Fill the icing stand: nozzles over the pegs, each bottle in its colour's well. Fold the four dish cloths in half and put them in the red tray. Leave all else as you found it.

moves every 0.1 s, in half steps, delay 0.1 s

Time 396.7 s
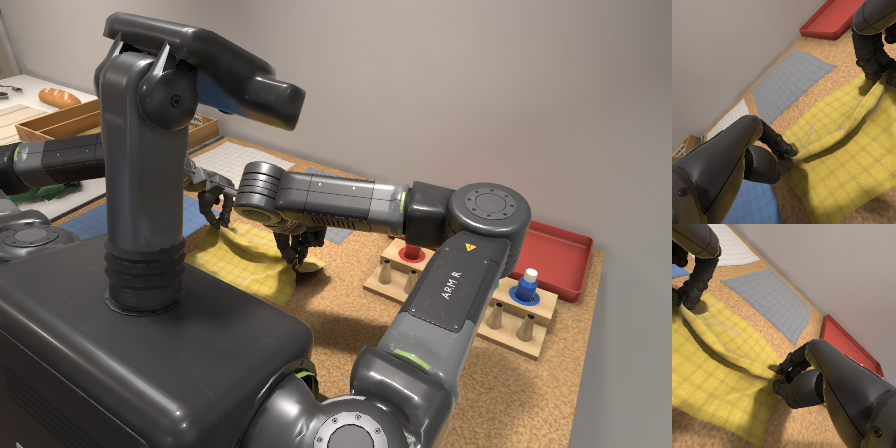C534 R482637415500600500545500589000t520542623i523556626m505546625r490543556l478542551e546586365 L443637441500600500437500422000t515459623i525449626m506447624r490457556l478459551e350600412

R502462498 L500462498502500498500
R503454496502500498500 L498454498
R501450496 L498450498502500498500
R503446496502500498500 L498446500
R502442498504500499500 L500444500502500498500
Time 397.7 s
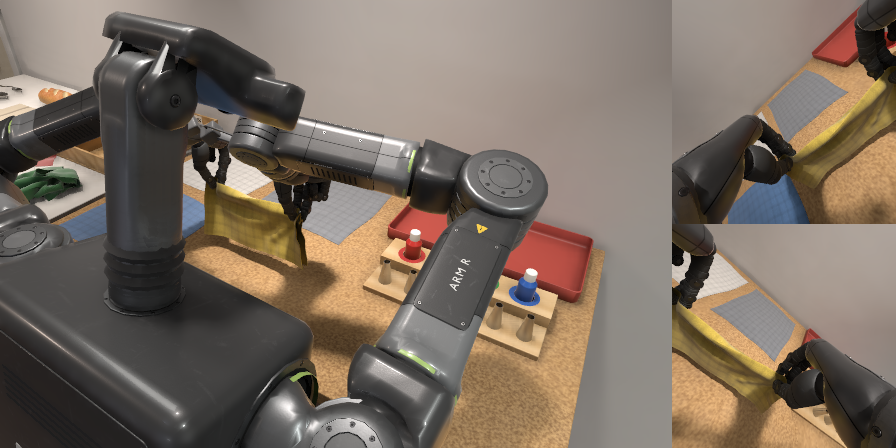C534 R484613417502600504545495589000t520542623i523556626m505546625r490543556l478542551e545574361 L444613444503600503437504422000t515459623i525449626m506446624r490457556l478459551e354595416

R526474539504500499500e499488496 L526472539
R528480539 L528480539502500498500
R528484537502500498500 L526484537
R525488535502500498500 L523486532504500499500
R519488530 L519486530
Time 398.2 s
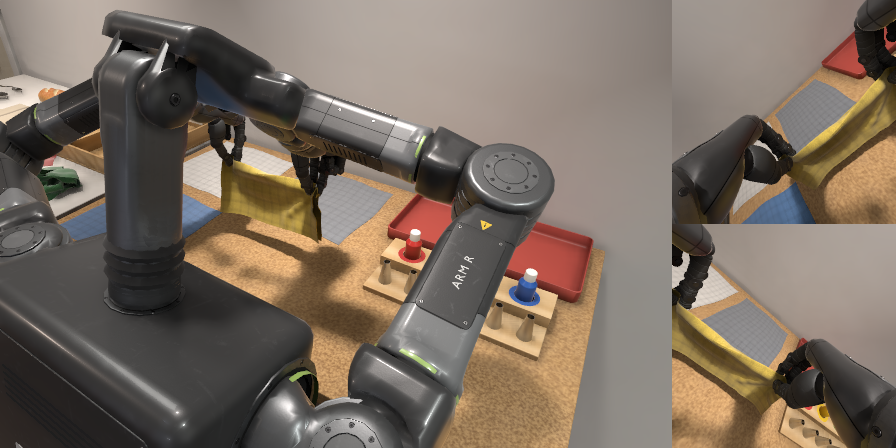C534 R491607428503600506545493589000t520542623i523556626m505546625r490543556l478542551e546572360 L450607454504600505437507422000t515459623i525449626m506446624r490457556l478459551e362594422

R516490523502500498500 L516488523
R513490516 L513490516
R509494508 L509494510
R504496501502500500500 L504496503502500498500
hold
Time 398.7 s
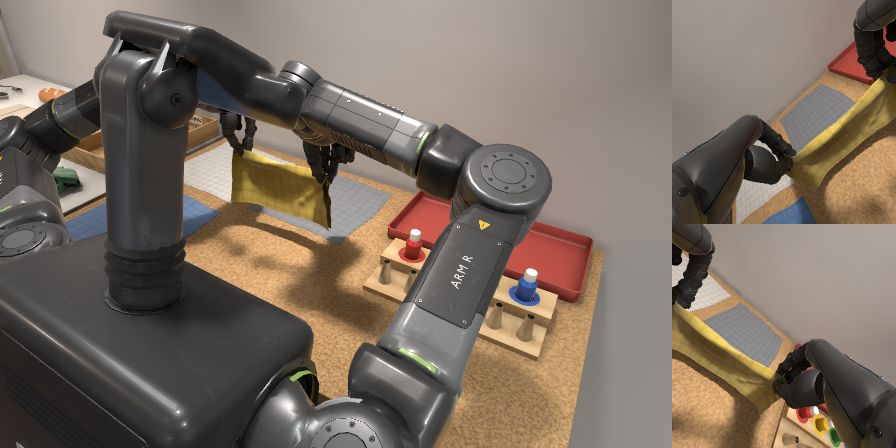C534 R495605434504600507544492589000t520542623i523556626m505546625r490543556l478542551e545572361 L454605460505600506437508422000t515459623i525449626m506446624r490457556l478459551e367593425

hold
hold
hold
hold
hold
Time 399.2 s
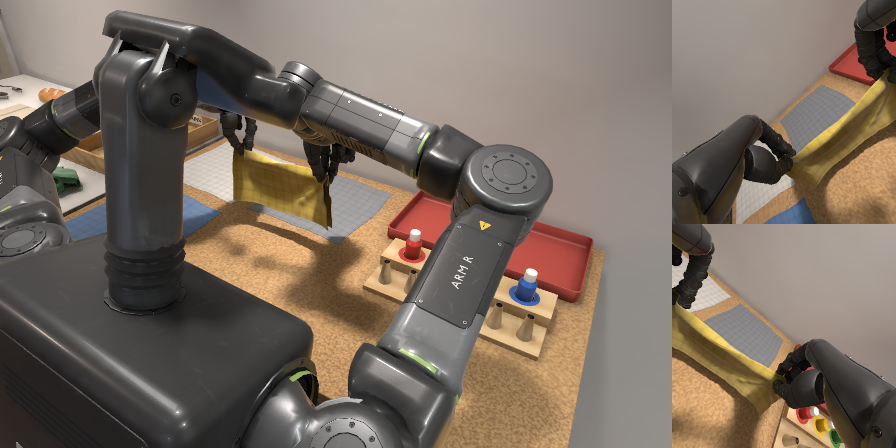C534 R495605434504600508545491589000t520542623i523556626m505546625r490543556l478542551e546572361 L454605460505600507437509423000t515459623i525449626m506446624r490457556l478459551e367593425

hold
hold
hold
hold
hold
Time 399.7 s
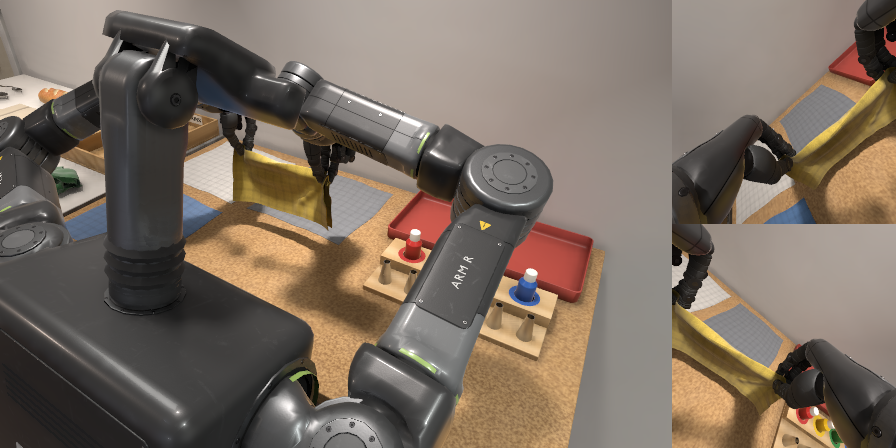C534 R495605434504600508545491589000t520542623i523556626m505546625r490543556l478542551e546572361 L454605460505600507437509423000t515459623i525449626m506446624r490457556l478459551e367593425

hold
hold
hold
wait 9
R506498503 L506498503
R511498510 L511498510
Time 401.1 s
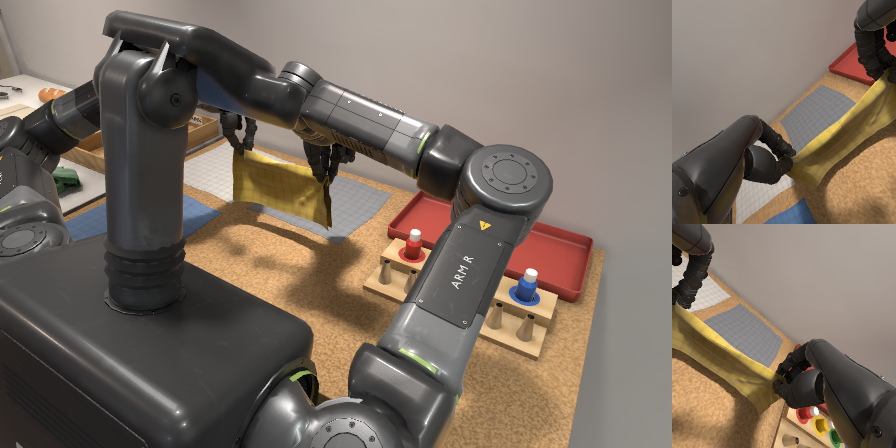C534 R495605434504600508545491589000t520542623i523556626m505546625r490543556l478542551e546572361 L454605460506600507437509422000t515459623i525449626m506446624r490457556l478459551e367593425

R517498517 L516498515
R519498519502500498500 L519496519502500498500
R522498524504500499500 L524496524
R526496527504500499500 L528496529502498498500
R533496532504500499500e502504500 L531498532505498497500
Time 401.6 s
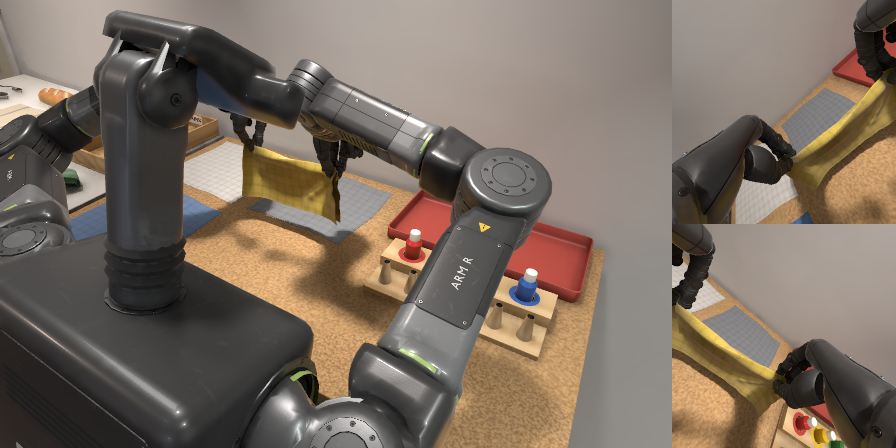C534 R500605440505599509545490589000t520542623i523556626m505546625r490543556l478542551e546573361 L459605466506600508438510423000t515459623i525449626m506446624r490457556l478459551e371594428

R535498536504500499500e500504502 L533498536505500497500
R538498541504500499500e497506504 L536498540505500497500e536500516
R541498545507500497500e495508505 L541496545505500497500e540494517
R545496548507500497500 L545496548507500497500
R548498551507500497500 L548498553507500497500
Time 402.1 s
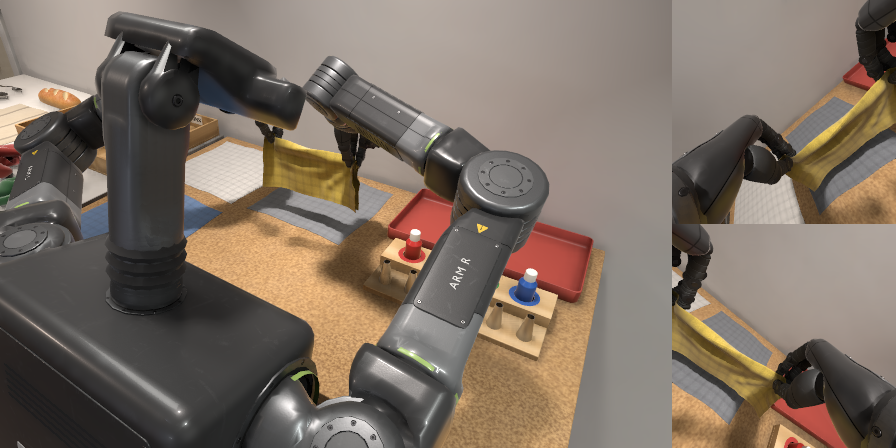C534 R510605451507599513544486589000t520542623i523556626m505546625r490543556l478542551e546574361 L469605477509599511438514423000t515459623i525449626m506446624r490457556l478459551e379593432

R552498553507500497500 L552498555507500495500
R554498554509500497500 L552496553507500495500
R557498548509500497500 L557496548507500495500
R562496543509500497500 L562496543507500495500
R567496533509500495500e497508504 L567498533507500495500e561494508
